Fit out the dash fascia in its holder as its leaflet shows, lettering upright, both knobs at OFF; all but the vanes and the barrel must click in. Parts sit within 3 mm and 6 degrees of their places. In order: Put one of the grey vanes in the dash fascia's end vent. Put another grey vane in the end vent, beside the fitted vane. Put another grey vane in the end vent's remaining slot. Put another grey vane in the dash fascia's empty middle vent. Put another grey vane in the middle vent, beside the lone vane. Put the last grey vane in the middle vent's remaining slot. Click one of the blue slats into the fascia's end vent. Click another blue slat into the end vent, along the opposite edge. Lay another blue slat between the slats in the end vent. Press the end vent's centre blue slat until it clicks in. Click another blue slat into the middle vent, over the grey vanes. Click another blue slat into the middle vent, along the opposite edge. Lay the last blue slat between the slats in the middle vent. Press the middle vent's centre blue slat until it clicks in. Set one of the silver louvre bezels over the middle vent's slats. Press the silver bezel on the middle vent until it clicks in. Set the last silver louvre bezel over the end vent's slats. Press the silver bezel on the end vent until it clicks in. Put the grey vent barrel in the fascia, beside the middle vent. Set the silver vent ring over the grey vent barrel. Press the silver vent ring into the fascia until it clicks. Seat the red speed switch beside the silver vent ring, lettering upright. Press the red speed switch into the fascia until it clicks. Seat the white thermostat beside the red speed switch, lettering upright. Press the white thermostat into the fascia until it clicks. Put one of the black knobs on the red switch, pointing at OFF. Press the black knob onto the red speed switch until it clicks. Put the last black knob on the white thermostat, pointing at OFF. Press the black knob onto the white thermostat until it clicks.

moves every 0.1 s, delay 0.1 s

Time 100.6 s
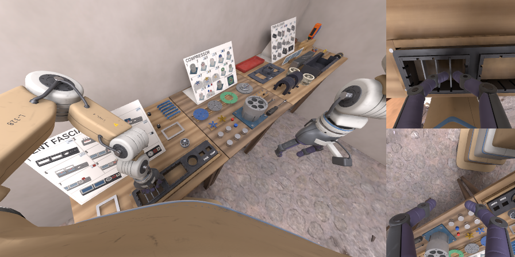C555 R580600294500600500400500499050t500466646i500533647e625520270 L458652279504600492579502561006t500512646i500489646e418553308

L499489498502500501500t500502500i500498500
L499480500504499502500
L496471504505492503500
L491467508505483504500
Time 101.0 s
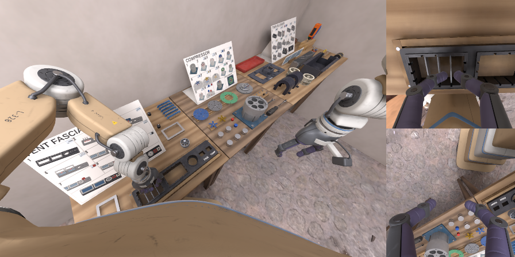C555 R580600294500600500400500499050t500466646i500533647e625520270 L458646279502600496578501563010t500514646i500487646e420550309

L487469513503475503500
L484475517501470501500
L482478519500468500500
L482480518500468500500
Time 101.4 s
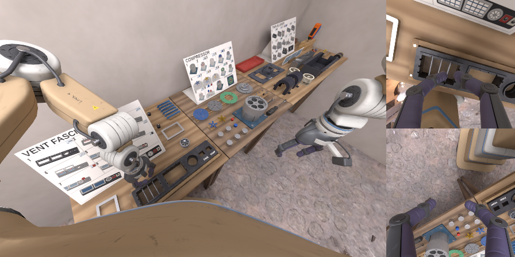C555 R580600294500600500400500499050t500466646i500533647e625520270 L453635285500600500550500587011t500514646i500487646e416538310

L483479518500468501500
L483479518500468501500e474478489
L484479518500469500500e475478487
L483478518500468500500
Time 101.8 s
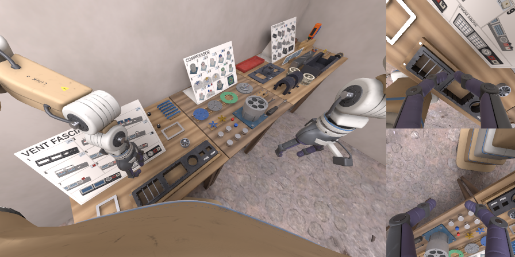C555 R580599294500600500400500499050t500466646i500533647e625519270 L446626293500600500506500600011t500514646i500487646e404529306

L482478518500468500500
L480478517500468500500
L477476516500469500500
L473473516500468500500
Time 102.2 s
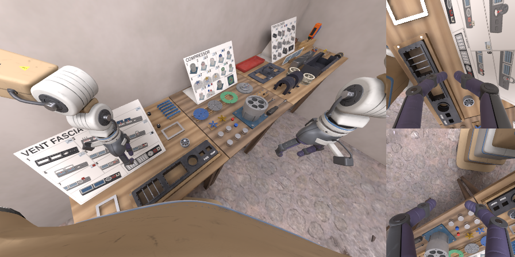C555 R580599294500600500400500499050t500466646i500533647e625520270 L438617301500600500461500592011t500514646i500487646e393522299

L470471515500468501500
L469471515500469501500e478486477
L469471515500469501500
L469471515500468500500e485485478
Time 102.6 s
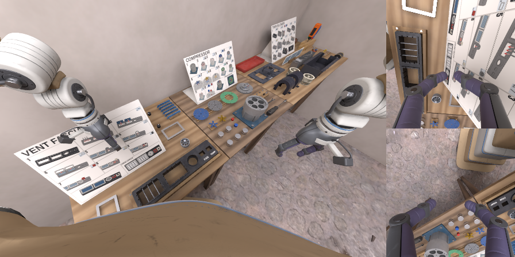C555 R580600294500600500400500499050t500466646i500533647e625520270 L426605308500600500424500565011t500514646i500487646e382517289

L469471514500469500500e489486480
L468469515500468501500e493484482
L468470515500468501500e497485486
L469471515500468501500e500483488
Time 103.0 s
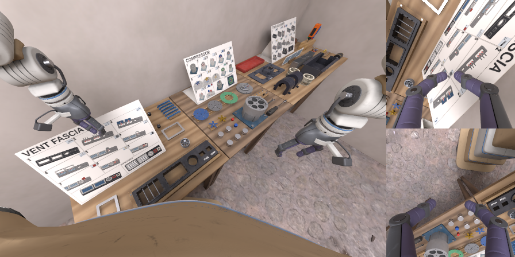C555 R580600294500600500400500499050t500466646i500533647e625520270 L413594314500600500403500524011t500514646i500487646e376511279

L467473515500468501500e502485491
L465477518500469501500e503490496
L459491522500472501500e503498503
L455507525500477501500
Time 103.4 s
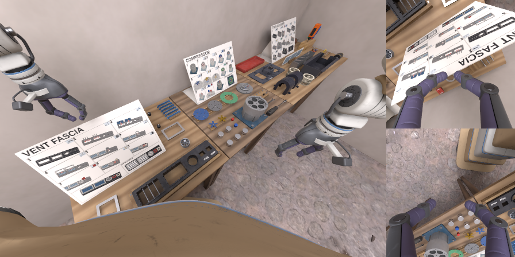C555 R580600294500600500400500499050t500466646i500533647e625520271 L399584322501600500402501479011t500514646i500487646e375506274

L452517528500480501500
L451521528501482502500
L452525527501483502500
L456529522501484502500
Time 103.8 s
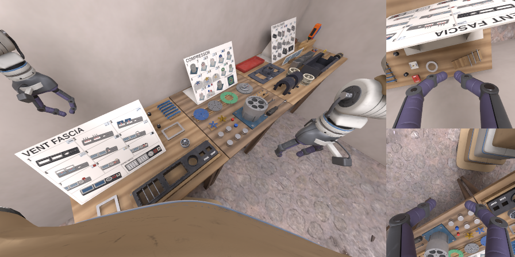C555 R580600294500600500400500499050t500466646i500533647e625520270 L379591334501600499413500452011t500514646i500487646e377510280

L464538513501486502500
L471548503501489501500e498539513
L477554494501491501500e492543505
L480558490501492501500e491543501
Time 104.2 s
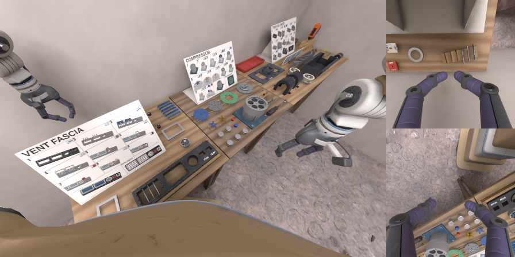C555 R580600294500600500400500499050t500466646i500533647e625520270 L364608338501600499424500436011t500514646i500487646e379521288

L482558489501493501500e496541501
L484555490501493501500e501540503
L486553490502493502500e501538500
L488552490503494503500
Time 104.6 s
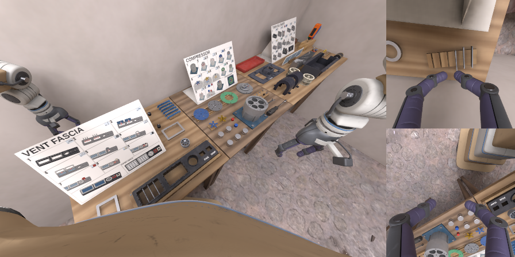C555 R580600294500600500400500499050t500466646i500533647e626520270 L357631335500600500431500427011t500514646i500487646e378537289

L493545492504497504500
L499535495505499505500
L502524498
L502516499
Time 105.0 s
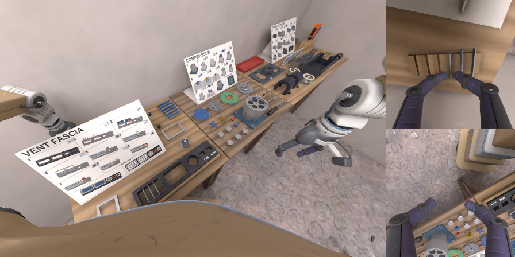C555 R580600294500600500400500499050t500466646i500533647e626520270 L354649333494600504435499424011t500514646i500487646e377549287

L502507499
L501502498
hold
hold
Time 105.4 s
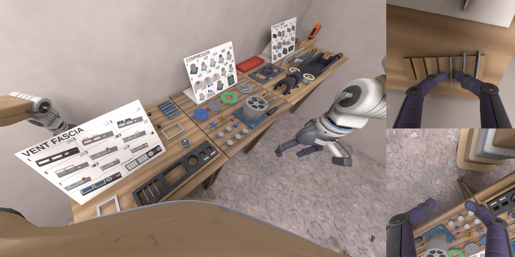C555 R580600294500600500400500499050t500466646i500533647e626520270 L354652333494600505435500424011t500514646i500487646e378552287

hold
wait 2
L502497498
hold
hold
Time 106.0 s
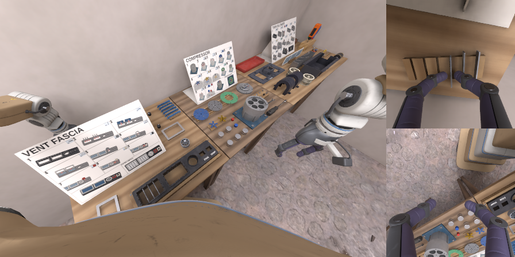C555 R580600294500600500400500499050t500466646i500533647e626520270 L354652333494600505435500424011t500514646i500487646e377552286

hold
L499503501501501501500
L497508503
L497510502
L500507501
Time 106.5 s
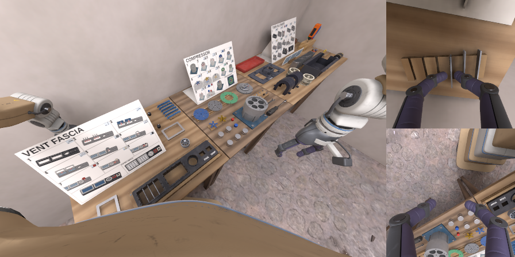C555 R580600294500600500400500499050t500466646i500533647e626520270 L353654334493600505434500425011t500514646i500487646e379554288

L501503499
hold
hold
hold
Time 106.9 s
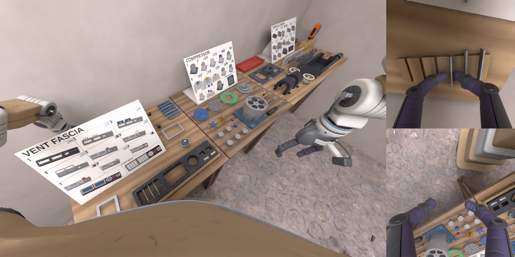C555 R580600294500600500400500499050t500466646i500533647e625520270 L353656334493600506434500425010t500514646i500487646e381556289

Lt500496500i500504500
hold
Lt500495500i500504500
Lt500496500i500504500
Lt500496500i500504500
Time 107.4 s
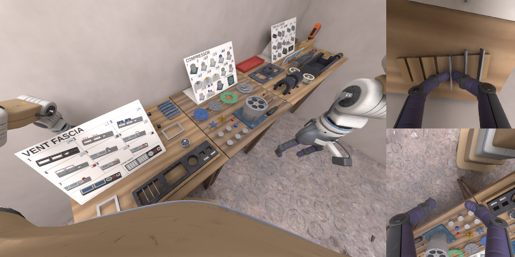C555 R580600294500600500400500499050t500466646i500533647e625520270 L353656334493600506434500425003t500510646i500491646e381556289

Lt500495500i500505500
Lt500495498i500508497
Lt500490494i500516491
Lt500485491i500523486
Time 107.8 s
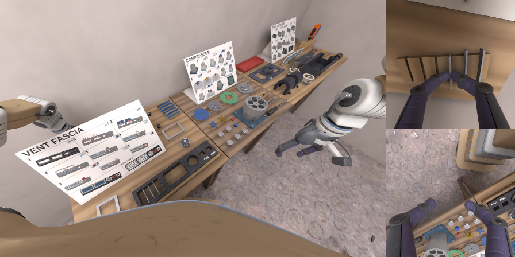C555 R580600294500600500400500499050t500466646i500533647e625520270 L353656334493600506434500425000t500508646i500492647e381556289

Li500522488
L501494498t500485493
L501485498499500499500
L502471499498501498500
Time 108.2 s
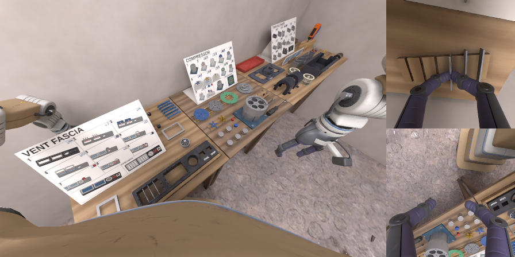C555 R580600294500600500400500499050t500466646i500533647e625520270 L353655334493600505434500425000t500507645i500494646e381556289

L504457500496501496500
L509447502496502495500
L515443505497505497500
L521441507498507499500
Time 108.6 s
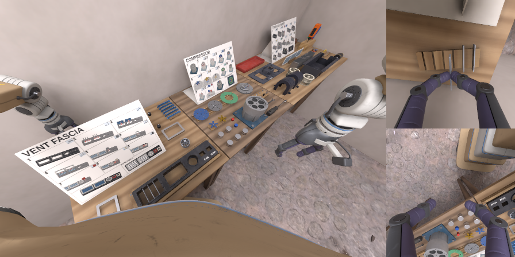C555 R580600294500600500400500499050t500466646i500533647e626520270 L355638335499600502432500427000t500507645i500493646e379546289

L524441508499508499500
L525442508499508499500e507466505
L526441508499508500500e511466507
L529442505499509500500e512464505
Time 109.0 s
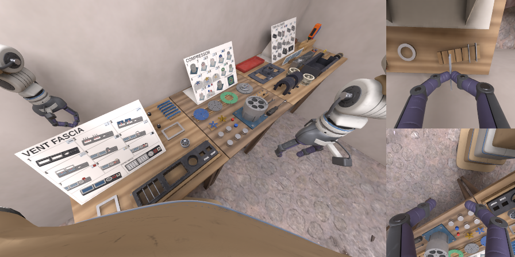C555 R580600294500600500400500499050t500466646i500533647e626520270 L364615340500600501424500435000t500507645i500493646e378532289

L533447498499511500500e508464498
L539453490499512500500e503465490
L544459482499513500500e501465485
L547463476499513500500e501469485
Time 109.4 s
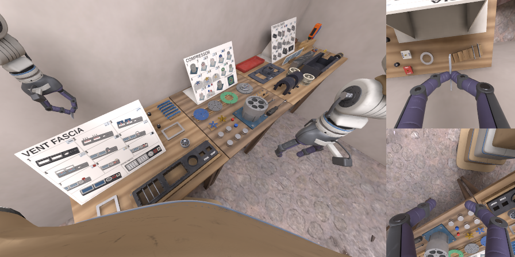C555 R580600294500600500400500499050t500466646i500533647e625520270 L378594339499600501415500448000t500507645i500493646e379517286

L547465474499513500500e503473487
L549468474499516499500e506476490
L549475474498519499500e508480494
L546489476498524499500e507488499
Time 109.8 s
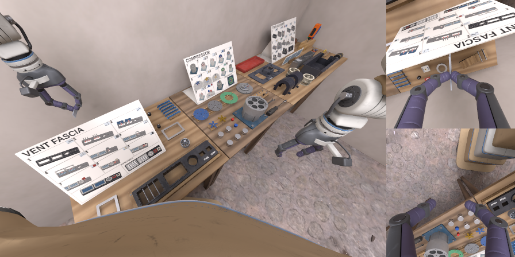C555 R580600294500600500400500499050t500466646i500533647e625520270 L397581329499600501406499467000t500507645i500493646e379506279

L538507481499529499500e505498504
L532520484499532499500
L529525485499533499500
L529526485499533499500
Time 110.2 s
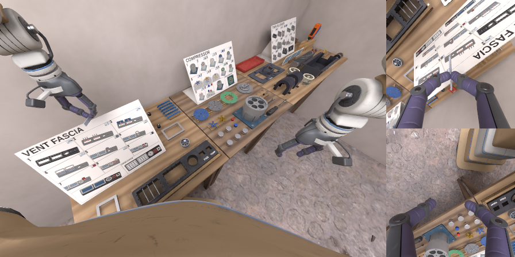C555 R580600294500600500400500499050t500466646i500533647e625520270 L412585322499600501400499507000t500507645i500493646e380503279

L529527485499533499500
L529526485500533500500
L528526486500533500500e514506518
L528526486500533499500e517505518
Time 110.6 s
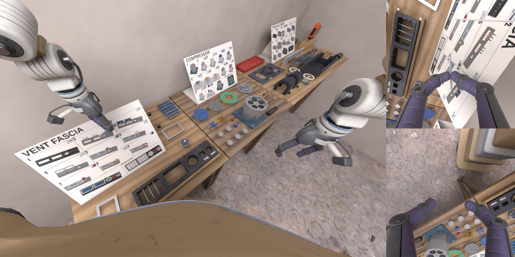C555 R580600294500600500400500499050t500466646i500533647e625520270 L424596316498600501415498552000t500507645i500493646e384506285

L528525486500532499500e518507519
L528526485500533499500e517517522
L528525484500533499500e518521522
L529526483499533498500e521519521
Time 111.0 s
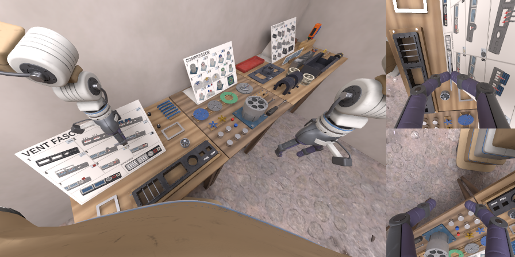C555 R580600294500600500400500499050t500466646i500533647e625520270 L435608311499600500448499585000t500507645i500493646e391510293

L530526483499533498500
L531526483500533497500
L530525483500532497500
L529525483500532497500
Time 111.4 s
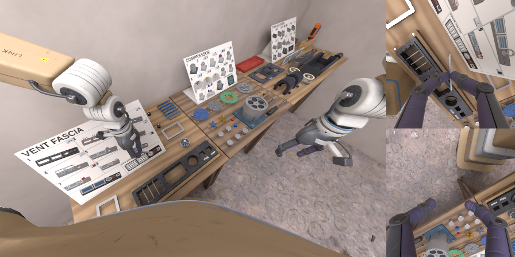C555 R580600294500600500400500499050t500466646i500533647e625520270 L448619304501600499493501600000t500507645i500493646e401517302

L529525483500532497500
L530525483499532497500
L530526483499533497500e537521510
L529525483500532498500
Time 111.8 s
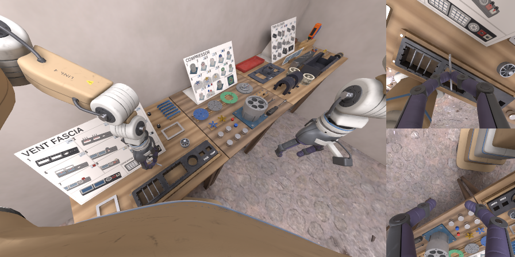C555 R580600294500600500400500499050t500466646i500533647e625520270 L461630297504600496539502592000t500507645i500493646e414527308

L528524483500531498500
L525523485500528497500
L519522489500522497500
L512521492500515498500
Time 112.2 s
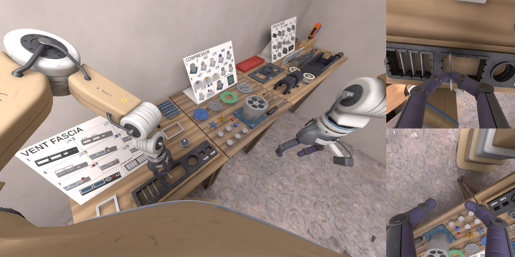C555 R580599294500600500400500499050t500466646i500533647e625519270 L472640291504600494574501568000t500507645i500493646e428535311

L504516496
L500511498
hold
hold
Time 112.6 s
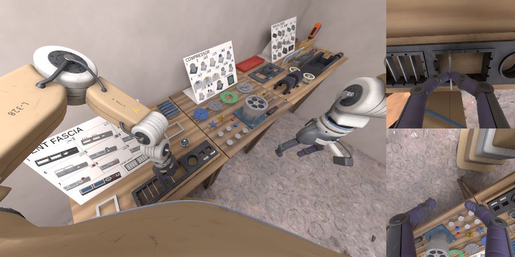C555 R580599294500600500400500499050t500466646i500533647e625519270 L474646290504600493579501561000t500507645i500493646e433541311

hold
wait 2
L498499500
hold
hold
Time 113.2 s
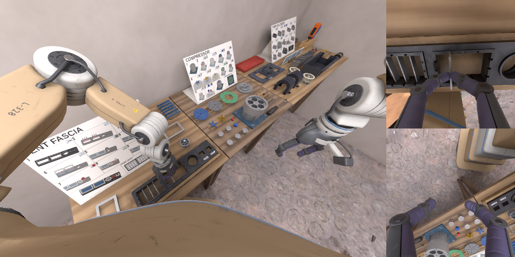C555 R580599294500600500400500499050t500466646i500533647e625520270 L474646290505600493579500561000t500507645i500493646e432541311

hold
L498500500498501502500
L498500500497501504500
L499500500497500504500
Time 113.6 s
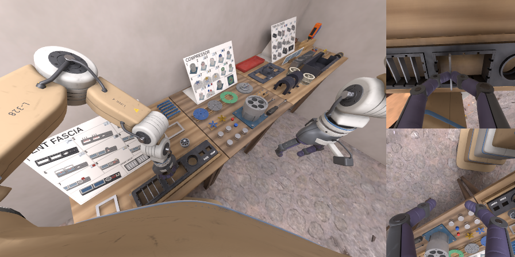C555 R580599294500600500400500499050t500466646i500533647e625520270 L474647290503600492580503560000t500507645i500493646e433541311

L500500499
L499501499
L498502499
hold
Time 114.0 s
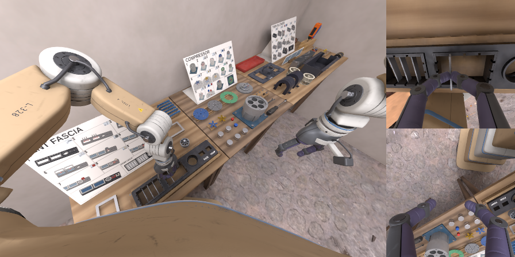C555 R580599294500600500400500499050t500466646i500533647e625520270 L474647290500599490579506561000t500507645i500493646e435542310

hold
hold
L499503499t500492497i500511495
L499507499t500501500i500501500
L499507499t500502500i500498500e496512499
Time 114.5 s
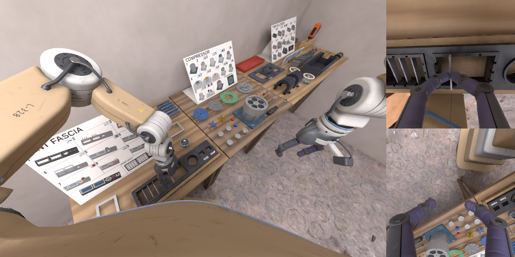C555 R580599294500600500400500499050t500466646i500533647e625520270 L474648290500599490579506561000t500507646i500493646e435543310

L499505499t500504500i500496500e493512499
L499503499
hold
Lt500501500i500498500
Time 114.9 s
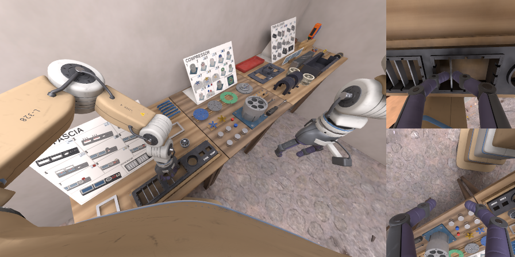C555 R580600294500600500400500499050t500466646i500533647e625520270 L474652290500599490579506561005t500511646i500490646e434548310

hold
hold
hold
L499490499503500500500
L497479499506499500500
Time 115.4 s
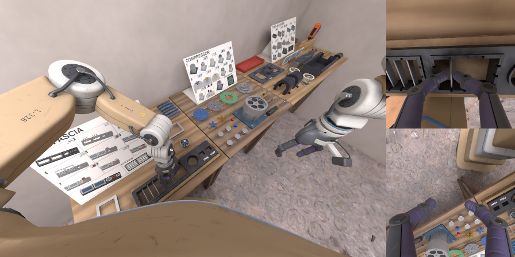C555 R580600294500600500400500499050t500466646i500533647e625520270 L474652290500600490579506561007t500512646i500489646e434548310

L491469501507492501500
L483465505507483501500t500501500
L476466509504475501500
L471471511501471501500
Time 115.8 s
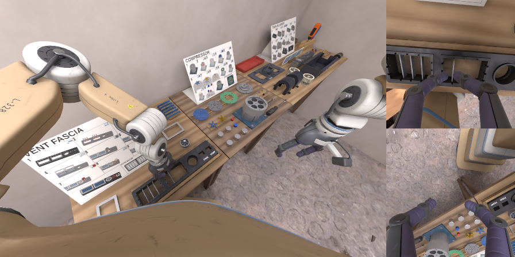C555 R580600294500600500400500499050t500466646i500533647e625520270 L469639292500600500569500573008t500513646i500488646e431539311

L468473512500468501500
L468473512500468500500e463476492
L468473512500468500500
L469474512500468500500
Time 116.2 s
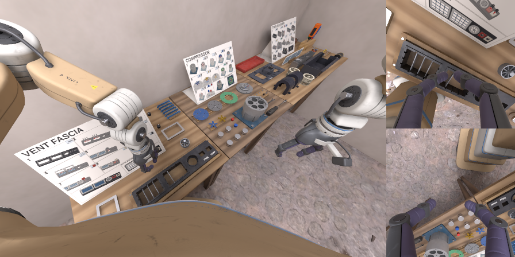C555 R580600294500600500400500499050t500466646i500533647e625520270 L457628298500600501530499595008t500513646i500488646e416529309

L468473512500468500500
L469473512500468501500
L469473512499468501500
L469474512499468500500
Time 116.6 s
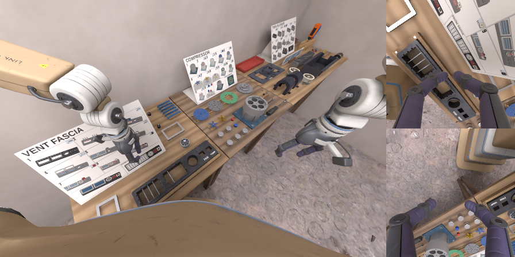C555 R580600294500600500400500499050t500466646i500533647e625520270 L444617303500600501484499599009t500513646i500488646e400521302

L469474512500469500500
L469474512500469501500e475486478
L468473513500468501500
L469473512500468501500
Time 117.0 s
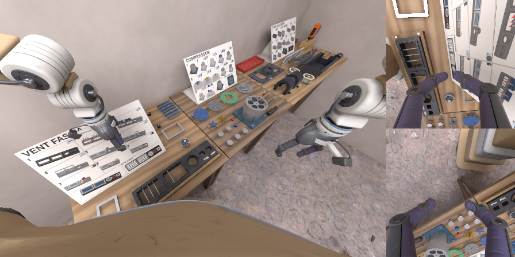C555 R580600294500600500400500499050t500466646i500533647e625520270 L431607309500600500442500582009t500513646i500488646e387516293

L469473512500468500500e484489479
L470474512500469500500e489486481
L469473513500468501500e491487483
L469473512500468501500e495486485
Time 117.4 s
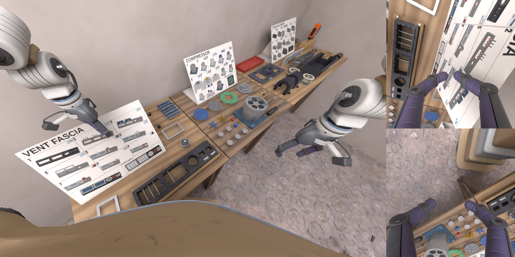C555 R580600294500600500400500499050t500466646i500533647e625520270 L418596314500600500412500547009t500513646i500488646e379511283

L469473511500468501500e498486487
L469473512500468501500e500484488
L469477512500469501500e502488492
L466481513500469501500e501493496
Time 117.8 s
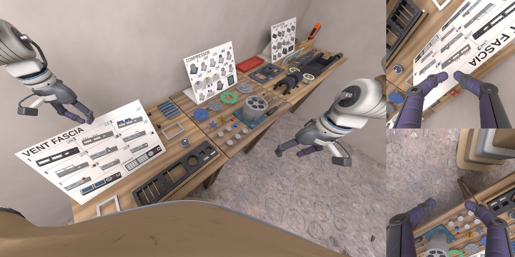C555 R580600294500600500400500499050t500466646i500533647e625520270 L405585320500600500400500502009t500513646i500488646e376506276

L461498514500472501500e498504501
L455515516501475501500e496512505
L453528516501478501500e496519509
L453532515500480501500e497522512
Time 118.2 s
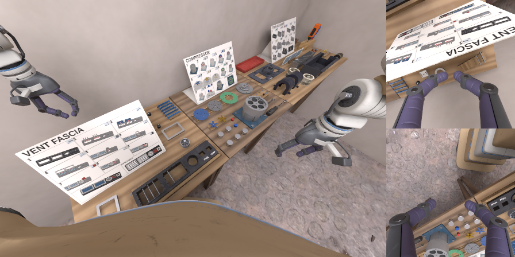C555 R580600294500600500400500499050t500466646i500533647e625520270 L388587326501600500407501463009t500513646i500488646e375507275

L454534515500481501500
L455535514501482502500
L456536513501483502500
L458539510501484502500e506534520
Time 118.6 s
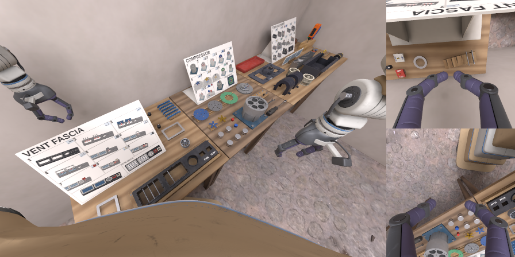C555 R580600294500600500400500499050t500466646i500533647e626520270 L369601333500600499421500439009t500513646i500488646e375516280

L467545502501488501500e501539513
L474551493501492501500e498541506
L480554488501495501500e496539501
L483555485502497501500e495537496
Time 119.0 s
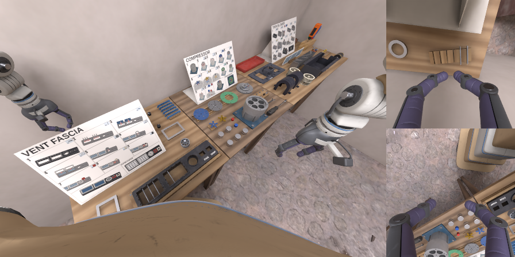C555 R580600294500600500400500499050t500466646i500533647e626520270 L356620333500600499432500427009t500513646i500488646e376530286

L486553485502498502500
L489550486503498503500
L495544490504499505500
L499536495505500505500
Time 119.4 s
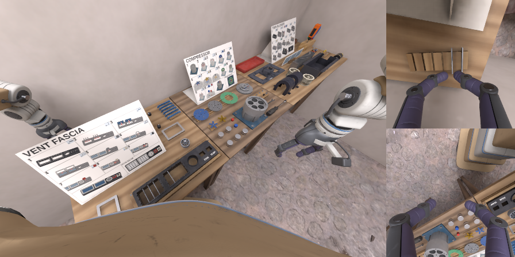C555 R580600294500600500400500499050t500466646i500533647e626520270 L350642328498600501435499424009t500513646i500488646e374544284

L502525498
L502515499
L502507499501500501500
hold
